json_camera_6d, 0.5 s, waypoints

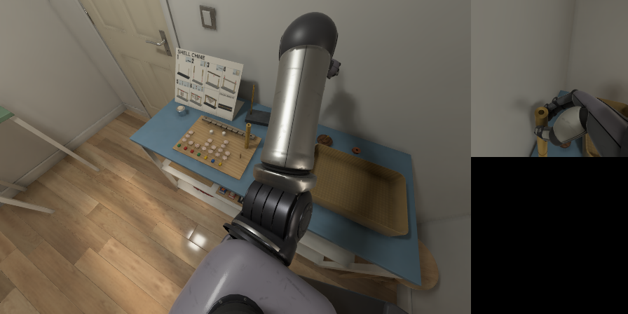R 369 -347 633, 33 -20 92, 88 41 -23, 16, tips 12 22 104, 21 50 106, 6 51 105, -8 34 51. Base. Head -55 58. Camera 1492, 0 -53 -85
{"arm": {"position": [0.369, -0.347, 0.633], "rotation": [0.336, -0.889, -0.310, 0.881, 0.414, -0.231], "gripper": 0.016, "thumb": [0.012, 0.022, 0.104], "index": [0.021, 0.050, 0.106], "middle": [0.006, 0.051, 0.105], "ring": [-0.008, 0.034, 0.051]}, "base": [0.000, 0.000, 0.000], "head": [-0.961, 1.011]}

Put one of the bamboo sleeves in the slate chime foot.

{"arm": {"position": [0.371, -0.287, 0.733], "rotation": [0.351, -0.888, -0.297, 0.881, 0.421, -0.218], "gripper": 0.001, "thumb": [0.014, 0.029, 0.103], "index": [0.020, 0.044, 0.105], "middle": [0.006, 0.051, 0.105], "ring": [-0.008, 0.034, 0.052]}, "base": [0.000, 0.000, 0.000], "head": [-0.960, 1.011]}
